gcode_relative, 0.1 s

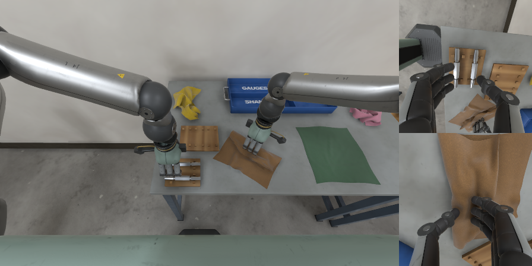R 511 -232 36, -3 1 -100, -82 57 3, 21, tips 0 -21 145, 23 20 148, 0 18 147, -23 16 146. L 390 92 120, 7 0 -100, 100 1 7, 43, tips 0 31 145, 23 -30 147, 0 -30 147, -23 -30 147. Base. Head 0 54. Camera 128 -1 668, 58 0 -81, 0 -100 0

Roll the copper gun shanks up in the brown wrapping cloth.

T1 G91 G1 X-2.8 Y1.9 Z0.1 A0.0 B0.0 C0.0 S20.4
T1 M100 (index) 0.0 -1.5 -0.6
T2 G91 G1 X0.0 Y0.0 Z0.0 A0.0 B0.0 C0.0 S43.2
